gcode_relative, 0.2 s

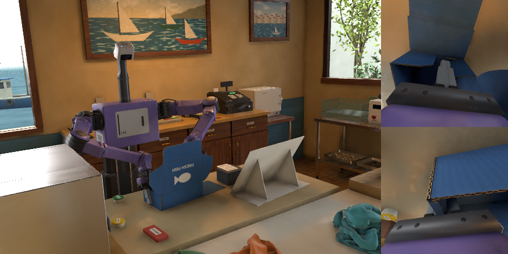R 437 -78 25, 34 -2 -94, -4 100 -4, 15. L 458 174 69, 0 0 -100, 100 4 0, 0. Base. Camera 1895 -823 726, -81 55 -20, 57 82 -5

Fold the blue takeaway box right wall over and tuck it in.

T1 G91 G1 X0.0 Y0.0 Z0.0 A0.0 B0.0 C0.0 S12.2
T2 G91 G1 X-5.1 Y21.4 Z3.8 A0.1 B0.0 C3.1 S0.0
